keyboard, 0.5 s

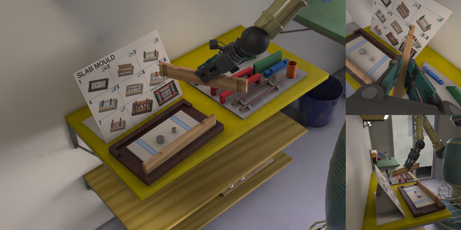R 40 952 1225, -65 70 28, 40 0 91, 15. Base. Camera 1141, -5 68 73, 100 7 0

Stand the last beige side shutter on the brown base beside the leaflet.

> a47 f7 s31 q22 x15
